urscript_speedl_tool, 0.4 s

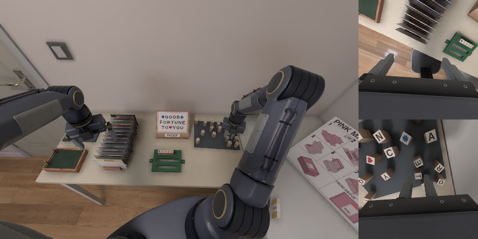R 280 708 480, 0 100 0, 95 0 -31, 25. L -314 500 312, 0 100 0, 94 0 34, 110. Base. Camera 776, 0 76 65, 100 0 0

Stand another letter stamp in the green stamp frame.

speedl(in_tool([0.000, 0.000, 0.014, 0.00, 0.00, 0.00]), a=5) # right
rq_move(197) # right
speedl(in_tool([0.000, 0.000, 0.000, 0.00, 0.00, 0.00]), a=5) # left
rq_move(0) # left
set_base([0.000, 0.000, 0.000])
